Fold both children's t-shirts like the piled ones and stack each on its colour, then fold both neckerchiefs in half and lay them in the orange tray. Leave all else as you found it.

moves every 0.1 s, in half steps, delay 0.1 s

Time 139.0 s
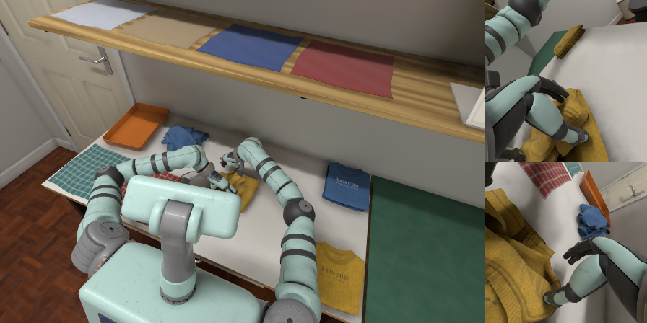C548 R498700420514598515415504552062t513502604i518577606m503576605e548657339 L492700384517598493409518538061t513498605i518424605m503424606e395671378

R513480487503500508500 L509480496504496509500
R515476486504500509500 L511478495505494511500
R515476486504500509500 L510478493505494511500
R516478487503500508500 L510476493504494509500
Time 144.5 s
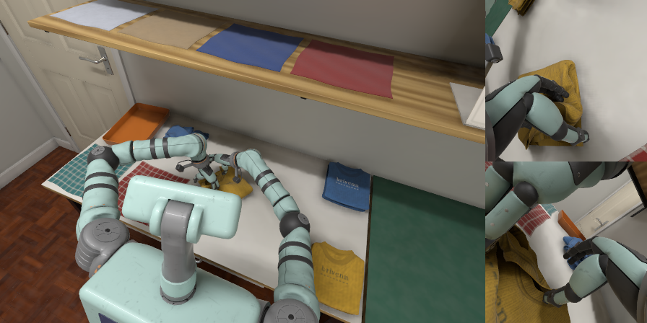C548 R481700419472594521417465543062t513502604i518577606m503576605e547670337 L471699396468594512412466533061t513498605i518424605m503423606e396651382

R477494508 L477496508502498499500
R484480501499504496500 L474480505500490493500
R491462494497506492500 L471462500498478487500
R495454489496506491500 L469456496496474483500
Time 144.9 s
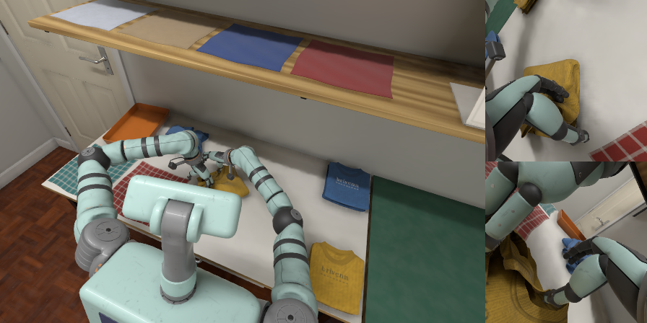C548 R477697421475594521417468545062t513502604i518577606m503576605e542668338 L465697398471595510409470528061t513498605i518424605m503423606e390650379

R495454489493506490500e498454508 L472456497496474483500
R496454491493508490500 L472456497496472483500
R497458492495506492500 L473460499496474483500
R498472494497504495500 L483474499498486489500
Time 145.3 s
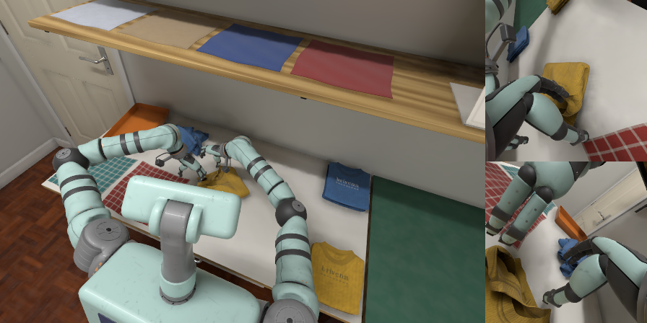C548 R476687419484597517417477551062t513502604i518577606m503576605e542656341 L458687397484599502401484506061t513498605i518424605m503423606e376643370

R499488496 L496490498
hold
hold
hold
